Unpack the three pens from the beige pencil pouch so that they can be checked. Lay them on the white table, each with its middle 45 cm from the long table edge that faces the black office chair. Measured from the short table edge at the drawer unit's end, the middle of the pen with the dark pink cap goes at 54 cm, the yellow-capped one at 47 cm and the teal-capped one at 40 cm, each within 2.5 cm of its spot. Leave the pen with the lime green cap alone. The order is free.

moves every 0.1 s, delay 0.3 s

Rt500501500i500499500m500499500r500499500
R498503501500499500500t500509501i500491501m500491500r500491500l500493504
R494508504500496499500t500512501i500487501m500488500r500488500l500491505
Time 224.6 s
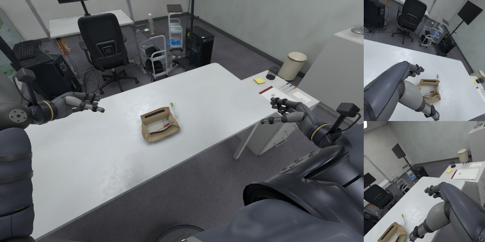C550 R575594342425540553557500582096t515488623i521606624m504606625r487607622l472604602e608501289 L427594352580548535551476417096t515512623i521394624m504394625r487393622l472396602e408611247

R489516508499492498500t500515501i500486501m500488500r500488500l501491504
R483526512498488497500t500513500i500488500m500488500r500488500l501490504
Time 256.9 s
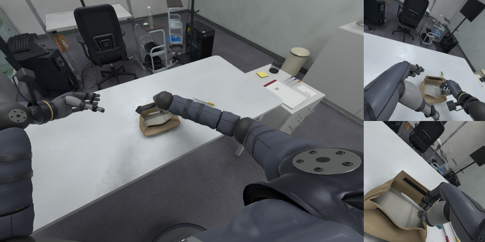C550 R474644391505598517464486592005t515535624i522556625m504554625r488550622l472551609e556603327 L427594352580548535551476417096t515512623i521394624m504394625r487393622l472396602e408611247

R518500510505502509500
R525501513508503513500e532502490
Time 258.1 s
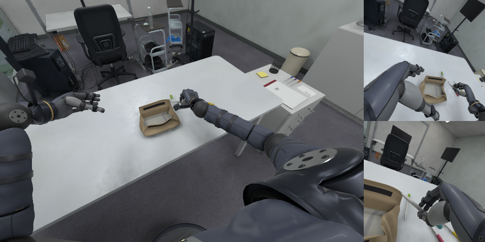C550 R504645410472586543492453588005t515535624i522556625m504554625r488550622l472551609e579608314 L427594352580548535551476417096t515512623i521394624m504394625r487393622l472396602e408611247

R545508530494515495500
R544508530494515495500
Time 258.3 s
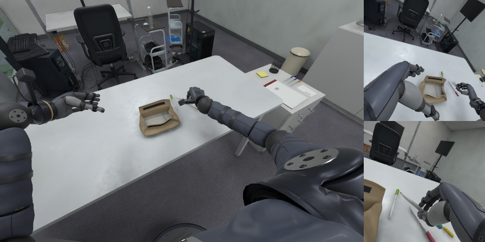C550 R514647416478588542500457590005t515535624i522556625m504554625r488550622l472551609e580606315 L427594352580548535551476417096t515512623i521394624m504394625r487393622l472396602e408611247

R543509530494515495500
R541512528493514496500
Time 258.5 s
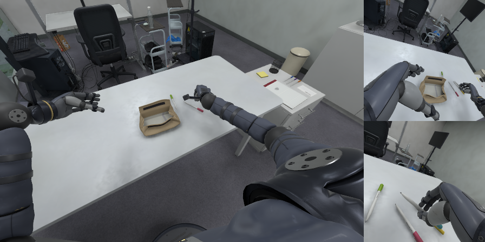C550 R524649423485590541509460591005t515535624i522556625m504554625r488550622l472551609e579604318 L427594352580548535551476417096t515512623i521394624m504394625r487393622l472396602e408611247

R533516523492512497500
R524520518492510497500
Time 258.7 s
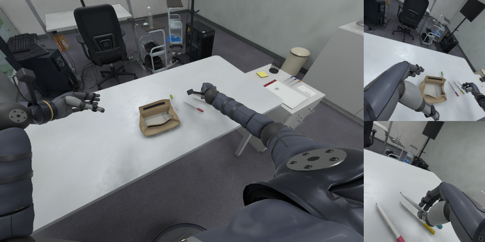C550 R534651429493592537518464592005t515535624i522556625m504554625r488550622l472551609e577602321 L427594352580548535551476417096t515512623i521394624m504394625r487393622l472396602e408611247

R513520510493507498500
R506517505495504499500
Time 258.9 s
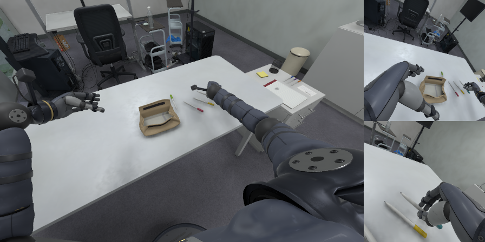C550 R543654435499595532526469591005t515535624i522556625m504554625r488550622l472551609e572600324 L427594352580548535551476417096t515512623i521394624m504394625r487393622l472396602e408611247

R502512502497502499500
R500506500
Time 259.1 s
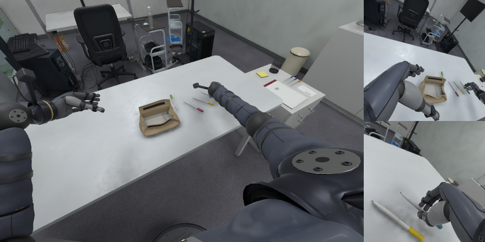C550 R547658438502596528531473591005t515535624i522556625m504554625r488550622l472551609e565598328 L427594352580548535551476417096t515512623i521394624m504394625r487393622l472396602e408611247

hold
hold
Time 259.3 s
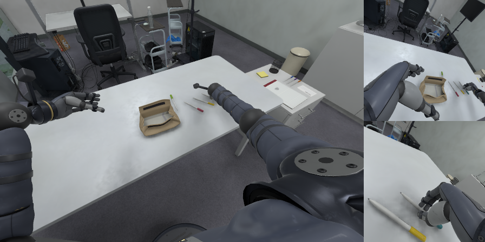C550 R549662439503597523534477591005t515535624i522556625m504554625r488550622l472551609e560597330 L427594352580548535551476417096t515512623i521394624m504394625r487393622l472396602e408611247

hold
Rt500504499i500498500
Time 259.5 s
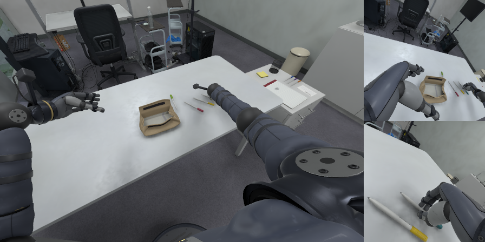C550 R548663439504597523534478591005t515535624i522556625m504554625r488550622l472551609e557596331 L427594352580548535551476417096t515512623i521394624m504394625r487393622l472396602e408611247

R500499500t501500500i500499500r500499500
Rt500498500i500501500m500502500r500502500l500502500
R500498500t500497500i500503499m500503500r500503500l500503500
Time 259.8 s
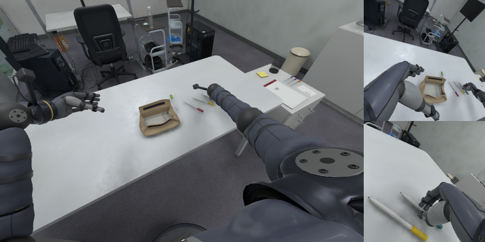C550 R548663439504597523534477591005t515535624i522556625m504554625r488550622l472551609e557596331 L427594352580548535551476417096t515512623i521394624m504394625r487393622l472396602e408611247

R500494500t500497500i500504500m500505500r500505500l500505500
R501489499t500499500i500503500m500504500r500506500l500505500
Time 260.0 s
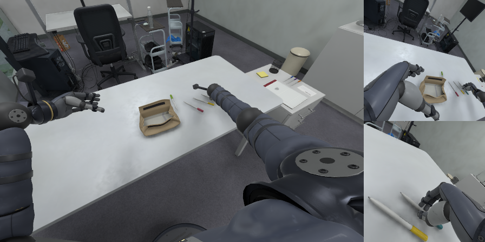C550 R548663439504597523534477591006t515535624i522556626m504554625r488550622l472551609e557596331 L427594352580548535551476417096t515512623i521394624m504394625r487393622l472396602e408611247

R504478497t500491500i500510500m500511500r500517500l500514500
R508468494t500484500i500517500m500518500r500519500l499520501
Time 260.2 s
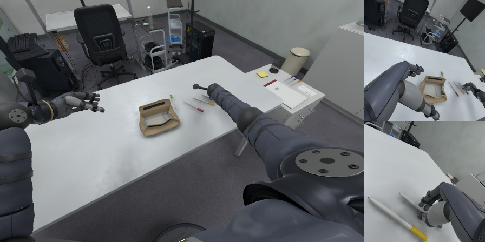C550 R548663439504597523534477591009t515533624i522557625m504556625r488551622l473553609e558596331 L427594352580548535551476417096t515512623i521394624m504394625r487393622l472396602e408611247

R513461490t500484500i499517500m500516500r500521500l499518501e540494492
R516457487m500512500r500512500l500514500
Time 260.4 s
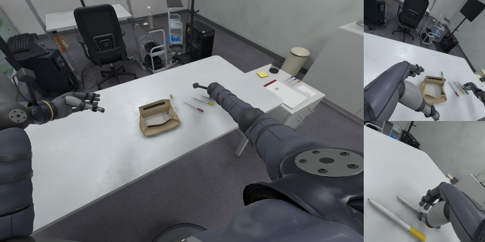C550 R548662439504597523534477591012t515531625i522559625m504558625r488554622l473555609e560596331 L427594352580548535551476417096t515512623i521394624m504394625r487393622l472396602e408611247

R516457486r500506500
R515460487t500499500
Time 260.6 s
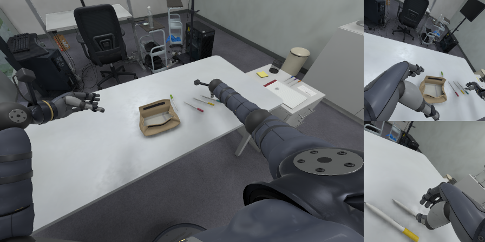C550 R549656438504597523534477591022t515527625i522565625m504564625r487564622l472563609e566597329 L427594352580548535551476417096t515512623i521394624m504394625r487393622l472396602e408611247

R512469491i500501500
R508480494
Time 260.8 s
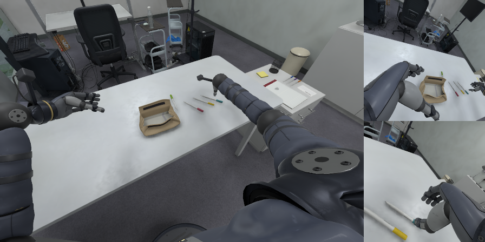C550 R553645435504597523534477591047t515515625i521578625m504577625r487578622l472578610e575595327 L427594352580548535551476417096t515512623i521394624m504394625r487393622l472396602e408611247

R504491497
hold
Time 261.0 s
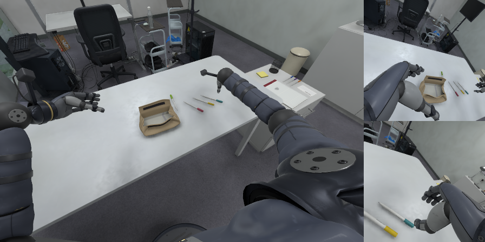C550 R556638433504597523534477591050t515514625i521579625m504579625r487579622l472581609e582592325 L427594352580548535551476417096t515512623i521394624m504394625r487393622l472396602e408611247

hold
hold
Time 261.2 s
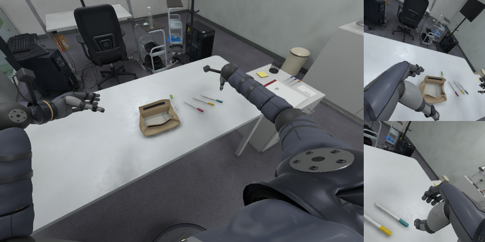C550 R558632431504597523534477591050t515514625i521579625m504580625r487579622l472581609e585590325 L427594352580548535551476417096t515512623i521394624m504394625r487393622l472396602e408611247

hold
hold
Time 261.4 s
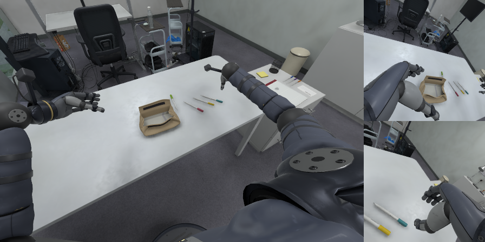C550 R559631430504597523534477591050t515514625i521579625m504580625r487579622l472581609e586590324 L427594352580548535551476417096t515512623i521394624m504394625r487393622l472396602e408611247

hold
hold
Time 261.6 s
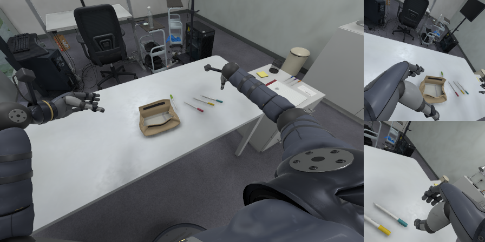C550 R559631430504597523534477591050t515514625i521579625m504580625r487579622l472581609e586590324 L427594352580548535551476417096t515512623i521394624m504394625r487393622l472396602e408611247

hold
hold
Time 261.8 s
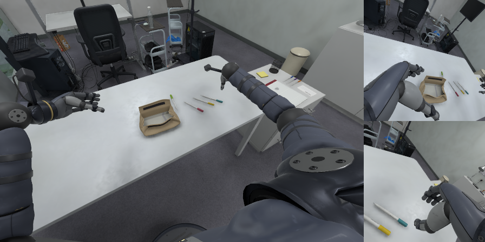C550 R559631430504597523534477591050t515514625i521579625m504580625r487579622l472581609e586590325 L427594352580548535551476417096t515512623i521394624m504394625r487393622l472396602e408611247

hold
hold
